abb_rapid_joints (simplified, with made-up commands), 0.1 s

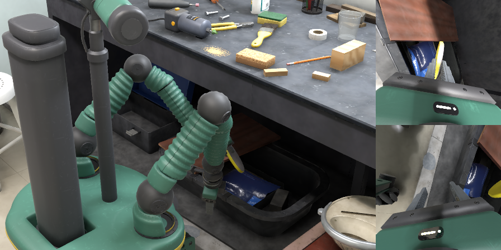R joints 28 29 37 142 -148 5 25, 400 -94 249, 28 28 -92, 77 51 38, 69. L joints -10 38 35 112 81 -54 -2, 570 -5 350, 73 20 -66, 65 -50 57, 16. Torso joints 14. Base. Camera -728 -1217 1508, 58 64 -51, 74 -67 0
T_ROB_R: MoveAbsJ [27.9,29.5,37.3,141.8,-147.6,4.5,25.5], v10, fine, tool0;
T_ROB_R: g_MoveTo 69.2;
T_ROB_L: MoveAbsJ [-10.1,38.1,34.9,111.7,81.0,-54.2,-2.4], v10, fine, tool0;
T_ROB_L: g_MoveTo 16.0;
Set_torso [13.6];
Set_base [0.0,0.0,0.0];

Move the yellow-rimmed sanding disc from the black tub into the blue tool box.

T_ROB_R: MoveAbsJ [28.1,29.5,37.4,141.9,-147.7,4.5,25.4], v300, fine, tool0;
T_ROB_L: MoveAbsJ [-10.2,38.1,34.9,111.7,80.9,-54.4,-2.3], v300, fine, tool0;
T_ROB_L: g_MoveTo 8.7;
Set_base [4.5,59.3,-0.1];
